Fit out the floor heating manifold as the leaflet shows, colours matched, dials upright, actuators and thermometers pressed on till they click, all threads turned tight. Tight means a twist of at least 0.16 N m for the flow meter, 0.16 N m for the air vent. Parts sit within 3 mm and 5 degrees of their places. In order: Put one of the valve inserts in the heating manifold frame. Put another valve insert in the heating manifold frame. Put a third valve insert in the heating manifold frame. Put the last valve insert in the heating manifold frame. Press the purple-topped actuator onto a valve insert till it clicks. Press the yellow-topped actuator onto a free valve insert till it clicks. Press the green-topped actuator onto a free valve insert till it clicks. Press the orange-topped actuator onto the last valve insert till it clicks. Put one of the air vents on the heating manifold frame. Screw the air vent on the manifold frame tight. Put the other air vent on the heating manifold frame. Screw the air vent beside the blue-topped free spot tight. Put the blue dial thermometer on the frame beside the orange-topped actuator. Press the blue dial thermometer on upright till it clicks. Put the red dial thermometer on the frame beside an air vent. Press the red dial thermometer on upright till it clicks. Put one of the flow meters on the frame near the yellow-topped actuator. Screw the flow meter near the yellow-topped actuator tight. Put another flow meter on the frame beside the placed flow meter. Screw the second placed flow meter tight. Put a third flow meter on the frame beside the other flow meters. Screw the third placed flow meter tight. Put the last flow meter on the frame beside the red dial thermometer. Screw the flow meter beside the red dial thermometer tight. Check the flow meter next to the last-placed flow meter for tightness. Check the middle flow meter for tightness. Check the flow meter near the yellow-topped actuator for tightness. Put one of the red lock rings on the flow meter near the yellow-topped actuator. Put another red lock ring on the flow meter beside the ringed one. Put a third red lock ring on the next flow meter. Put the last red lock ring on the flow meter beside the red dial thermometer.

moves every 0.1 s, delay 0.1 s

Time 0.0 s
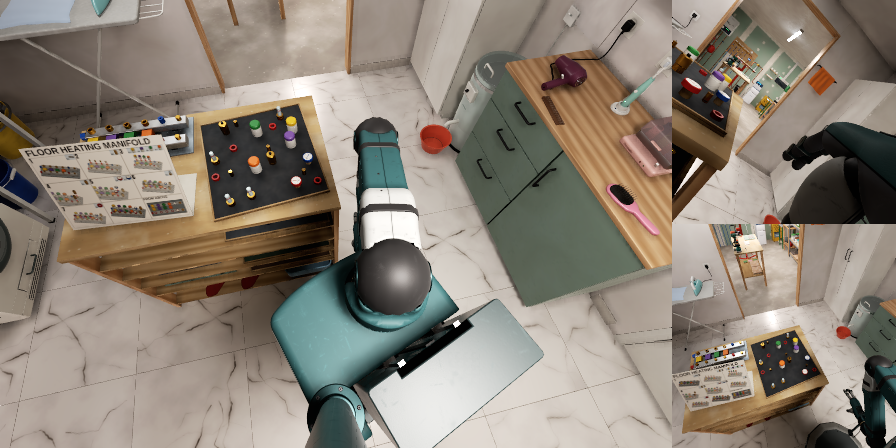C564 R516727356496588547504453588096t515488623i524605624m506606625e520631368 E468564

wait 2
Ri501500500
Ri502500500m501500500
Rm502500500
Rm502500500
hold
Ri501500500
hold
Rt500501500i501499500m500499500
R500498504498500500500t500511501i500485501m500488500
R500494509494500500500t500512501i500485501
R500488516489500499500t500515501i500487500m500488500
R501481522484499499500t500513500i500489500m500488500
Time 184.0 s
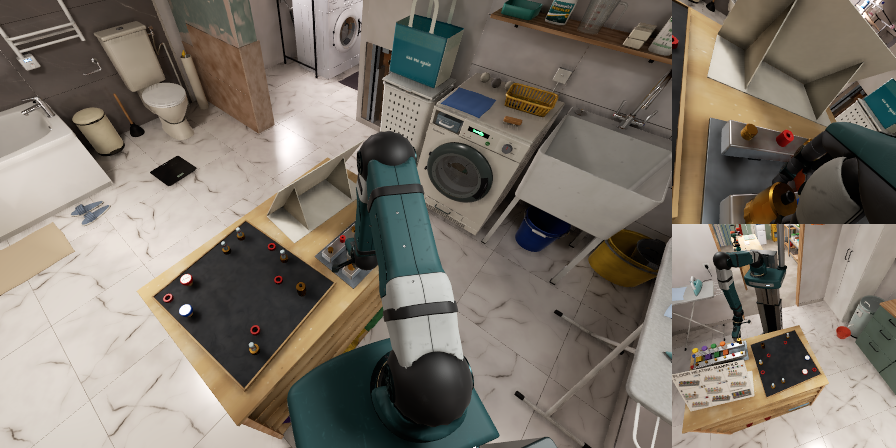C552 R512726389500600500486500599013t505527624i517566626m506544570e520585354 E482552

Rt513496501i498505500
Rt513495501i498506500
Rt506496500
Ri500502500
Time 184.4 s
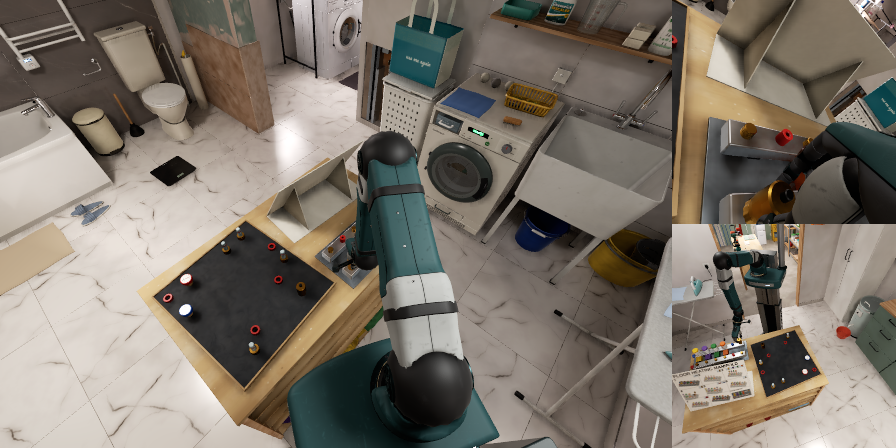C552 R512726389500600500486500599020t517523625i515572626m506544570e521585355 E482552

Rt499499500i501501500
R500500500500500500500t499500500i501500500
Ri499500500m500500501
Rt499500500i499500500m500499504
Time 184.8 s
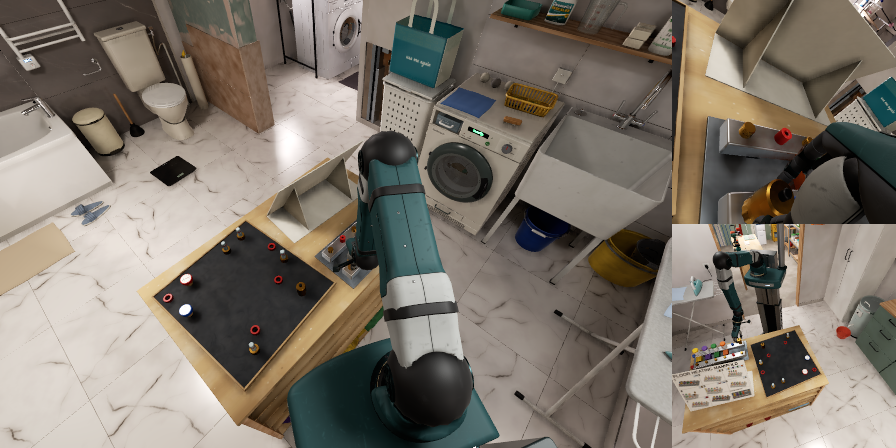C552 R512726389500600500487500599022t517521625i516573626m506544570e521585354 E482552

Rt499500500
Rt499498500i501501500
Ri500501500
R500501500
hold
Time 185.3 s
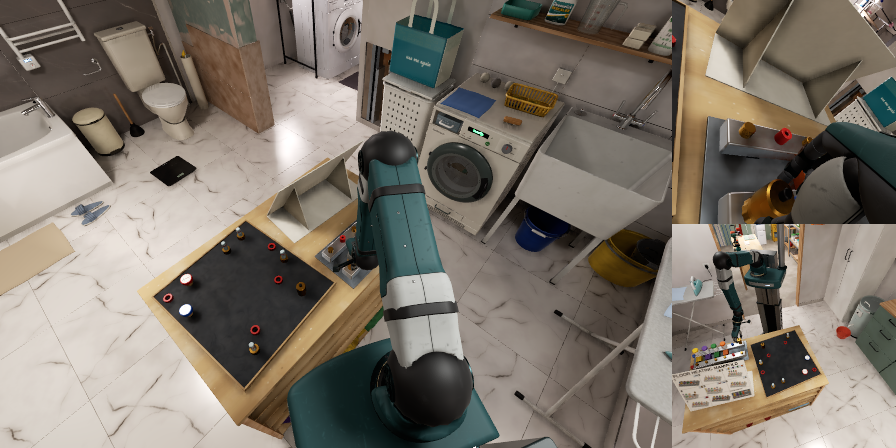C552 R512726389500600500487500599023t516520625i515574626m506543574e521585355 E482552

hold
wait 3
R500501500
hold
hold
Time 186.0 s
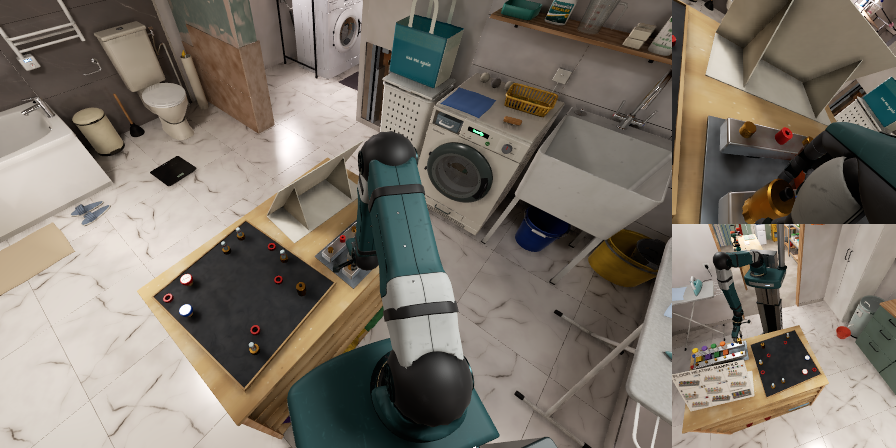C552 R512726389500600500487500599024t516520625i515574626m506543574e521586355 E482552

hold
R500501500
hold
R500501500
hold
R500501499
hold
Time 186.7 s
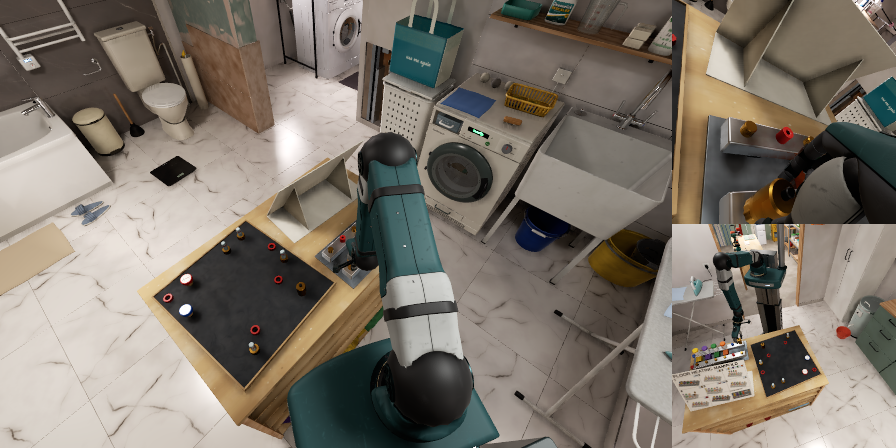C552 R512727389500600500487500599024t516520625i515574626m506543574e521586355 E482552

R500501500
hold
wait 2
R500499500
R500498500
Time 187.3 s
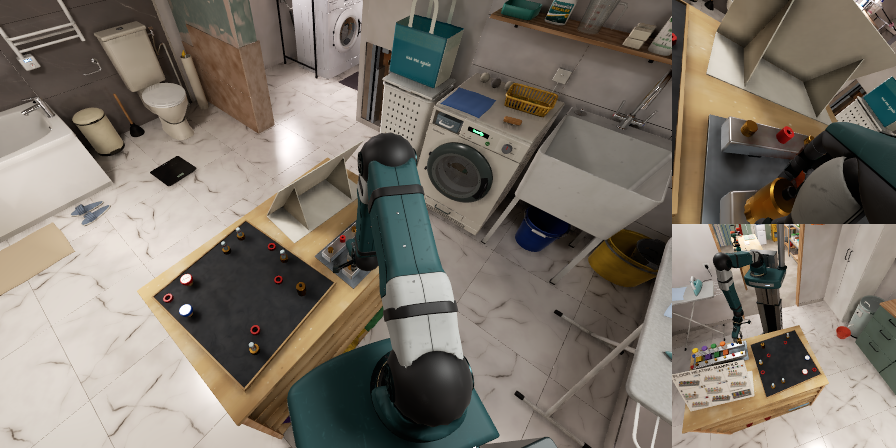C552 R512727389500600500487500599024t516520625i515574626m506543574e521586355 E482552

R500498500
R500498500
R500498500
R500498500
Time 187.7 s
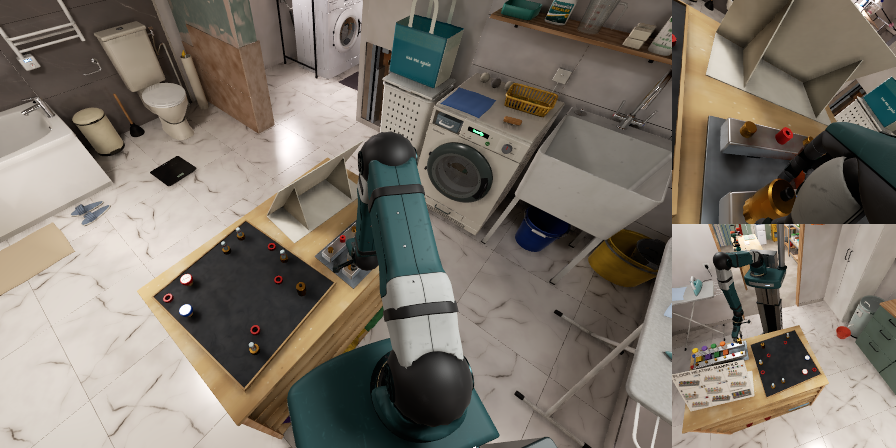C552 R512726389500600500487500599024t516520625i515574626m506543574e521585355 E482552

hold
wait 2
Rt499506500i500494500
hold
Ri500493500
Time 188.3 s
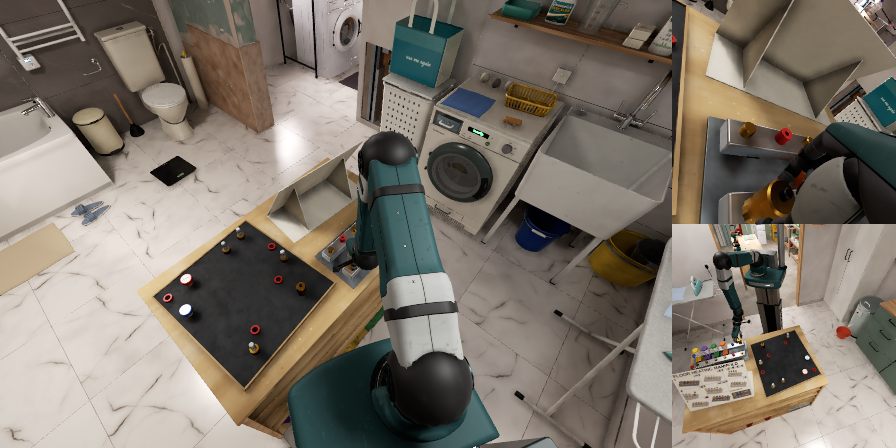C552 R512726389500600500487500599018t515523625i515571626m506543574e521585354 E482552

Rt500505500
Rt501503499i501494499
Rt501509498i502489497m500500498
Rt501515496i502483495m500500497
Rt501516496i502483495m500500497
Rt501516496i502483495m500500497
Rm500500497
Rm500500497
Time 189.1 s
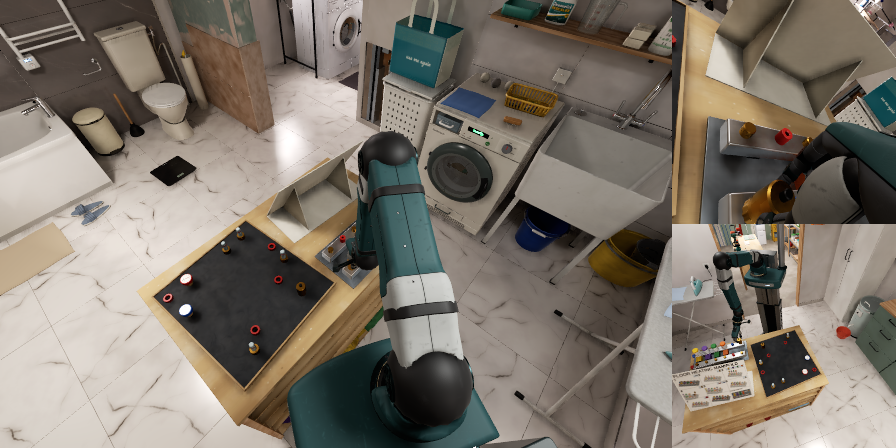C552 R512726389500600500486500599015t515526624i515568625m506543570e521585354 E482552

Rt502513497i502486496m500500497
Rm500500497
Rm500500497
Rt501509498i501490498m500500497
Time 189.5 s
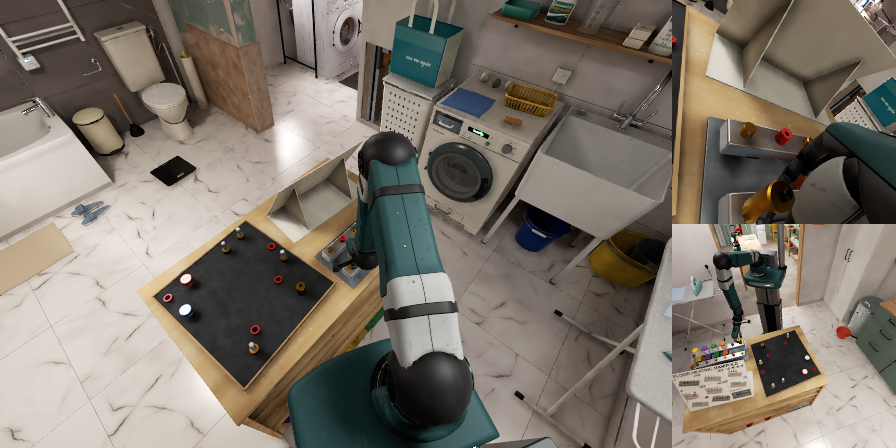C552 R512726389500600500486500599015t515525624i516568625m506543566e521585354 E482552

Rt501507498i501492498
Rm500501498
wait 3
Rt501511498i501488497
Rt501513497i501486496
R501499499499504503500
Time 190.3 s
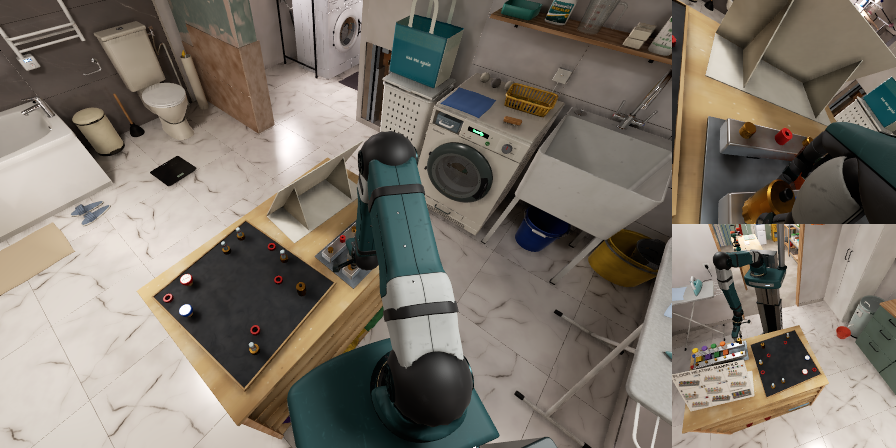C552 R512726389500600500486500599016t515525624i515568625m506544563e521585354 E482552

R501499500499509506500t501513497m500501500
R502499499500512508500t502514497i503484496
R503499499500512508500t503517496i503482495
R503500499500512508500t504520495i503479494
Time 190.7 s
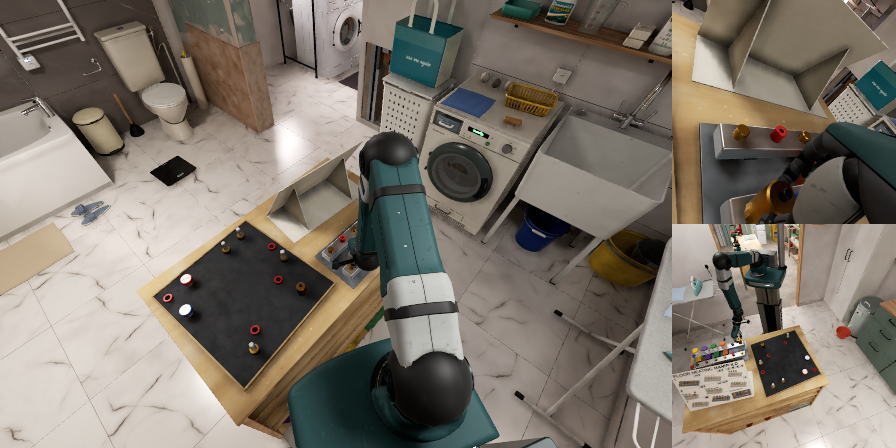C552 R512726389490599500501500600016t513526624i516568625m506545563e522586355 E482552

R502500499500512508500t505523493i503476492
R502500499501512508500t506526492i504474491
R503500499501510508500t508528490i504471489
R502500499501507505500
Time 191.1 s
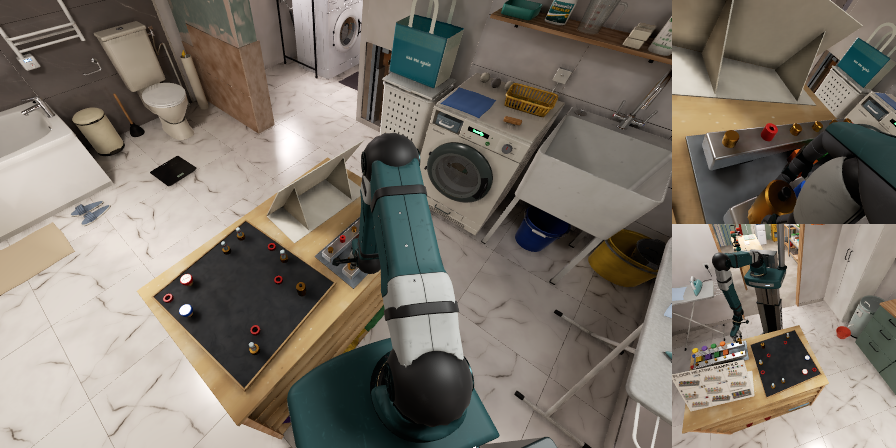C552 R512726389479598503516500599014t511527624i517567626m506545563e523587355 E482552

hold
Rt511527491
hold
Rt509521494i503478493
Rt502507498i500492498
Rt499499500i499501500
Rt499497500i499503500
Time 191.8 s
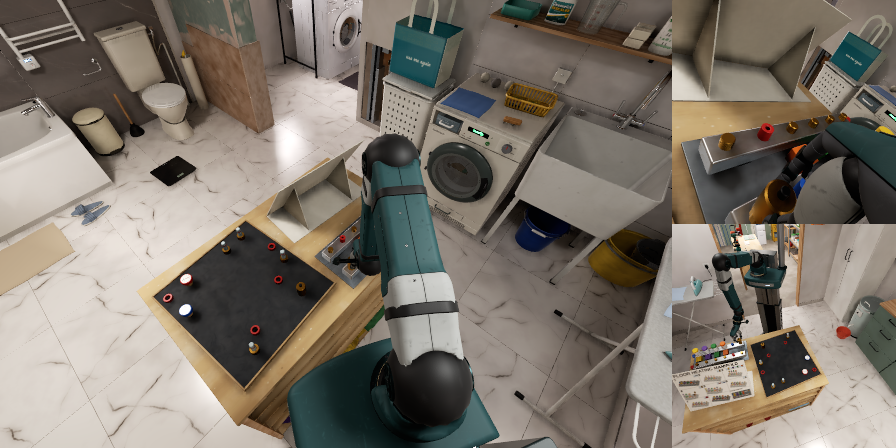C552 R512726389477597504518500598016t509526623i516569626m506545563e523587355 E482552

Rt500495500i500505500
Rt503488500i500510499m500499505
R501499500t505490501i500509500m500500506
Rt505494501i500504500m500500506
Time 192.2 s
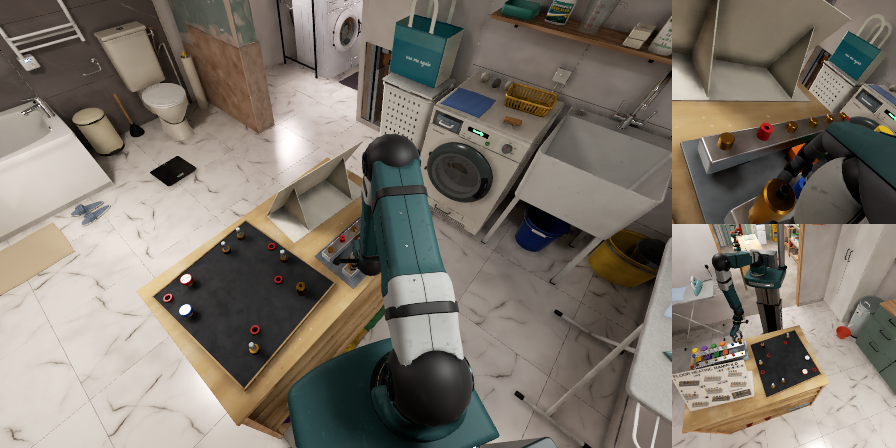C552 R513726389477597504519500598031t512516624i516579625m506545568e523587355 E482552

Rm500500506
Rt502501500m500499505
R500498500
R500486500m500499502
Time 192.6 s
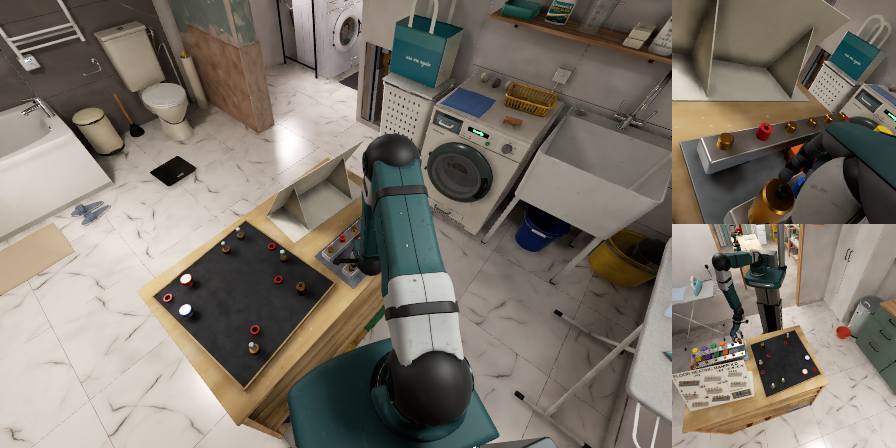C552 R513725389477597504519500598030t515516624i516578626m506544573e523587355 E482552

R498474499
R490473495500497500500
R479480491500493499500
R469491487499488497500
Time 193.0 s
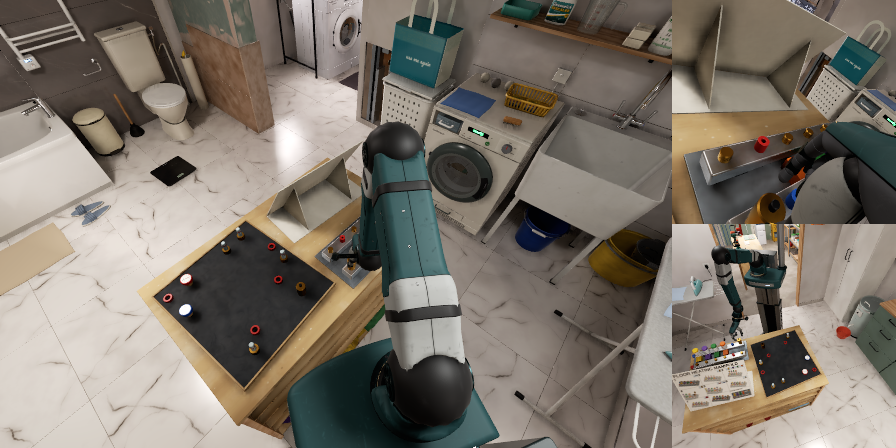C552 R507715387478598503512500599030t515516624i516578626m506543574e520577351 E482552

R463499485499484495500
R462504484500482494500
R464506485500482494500
R467507486500482494500
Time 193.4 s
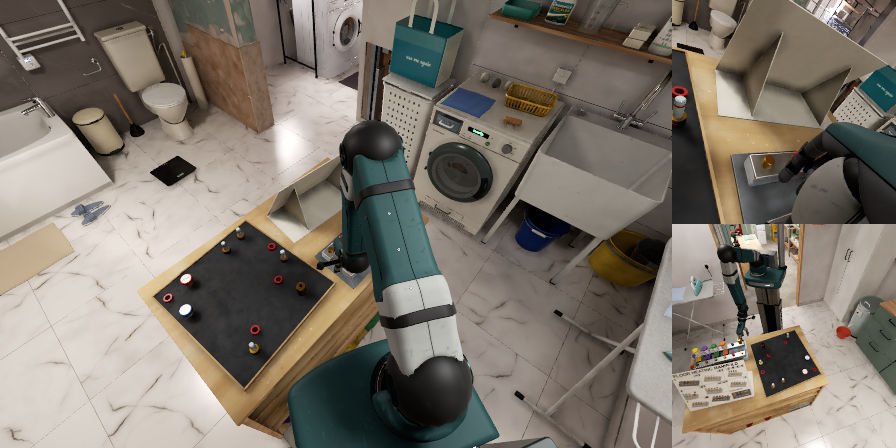C552 R495717381486599499491500600030t515516624i516578626m506543574e510577349 E482552

R468507486501482494500
R468507486501482494500
R467507485501483494500
R464509484502483495500
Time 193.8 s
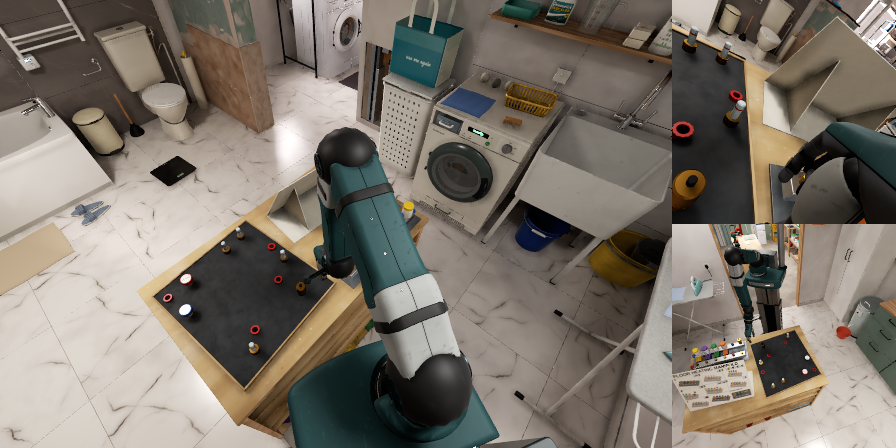C552 R483720375495600498466501594030t515516624i516578626m506543574e501579346 E482552

R463511483502483496500
R467512485502486497500
R473513487501490498500
R484508492500495500500
